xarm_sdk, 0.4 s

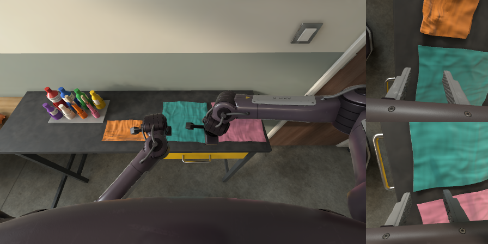R 464 -111 927, 31 0 -95, 95 1 31, 50. L 462 90 927, 31 0 -95, 95 0 31, 50. Base. Head 0 57. Camera 125 -1 1568, 54 0 -84, 0 -100 0
right.set_servo_cartesian([464.3, -110.7, 927.2, 162.0, 0.1, 90.3])
right.set_gripper_position(388)
left.set_servo_cartesian([461.6, 89.6, 927.4, 161.9, -0.1, 90.3])
left.set_gripper_position(390)
base.move(0.0, 0.0, 0.0)
head.move(0.0, 57.4)

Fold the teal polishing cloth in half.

right.set_servo_cartesian([510.4, -110.8, 913.3, 169.0, 0.1, 89.2])
left.set_servo_cartesian([509.7, 91.1, 914.4, 168.5, -0.2, 89.6])
base.move(0.0, 0.2, 0.0)
head.move(0.1, 57.4)
